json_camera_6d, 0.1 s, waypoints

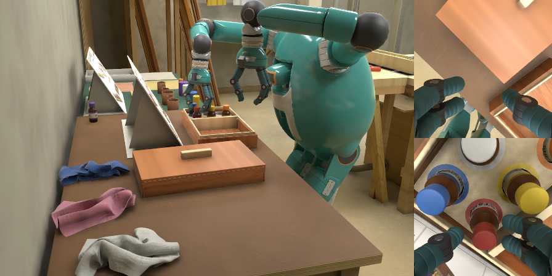R -38 -117 1521, -8 97 23, 86 18 -47, 37, tips 0 -28 146, 12 27 147, -12 26 147. L 125 -118 1168, -1 94 35, -86 -19 47, 37, tips 0 28 146, 12 -26 147, -12 -26 147. Base. Camera 502, 0 -94 -34
{"right": {"position": [-0.038, -0.117, 1.521], "rotation": [0.499, -0.163, 0.851, 0.863, 0.183, -0.471], "gripper": 0.037, "thumb": [0.000, -0.028, 0.146], "index": [0.012, 0.027, 0.147], "middle": [-0.012, 0.026, 0.147]}, "left": {"position": [0.125, -0.118, 1.168], "rotation": [-0.506, 0.296, -0.810, -0.862, -0.186, 0.471], "gripper": 0.037, "thumb": [0.000, 0.028, 0.146], "index": [0.012, -0.026, 0.147], "middle": [-0.012, -0.026, 0.147]}, "base": [0.000, 0.000, 0.000]}

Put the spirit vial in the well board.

{"right": {"position": [-0.038, -0.131, 1.517], "rotation": [0.499, -0.163, 0.851, 0.863, 0.183, -0.471], "gripper": 0.038, "thumb": [0.000, -0.028, 0.146], "index": [0.012, 0.027, 0.147], "middle": [-0.012, 0.027, 0.147]}, "left": {"position": [0.125, -0.118, 1.168], "rotation": [-0.506, 0.289, -0.812, -0.862, -0.183, 0.472], "gripper": 0.037, "thumb": [0.000, 0.028, 0.146], "index": [0.012, -0.026, 0.146], "middle": [-0.012, -0.026, 0.147]}, "base": [0.000, 0.000, 0.000]}
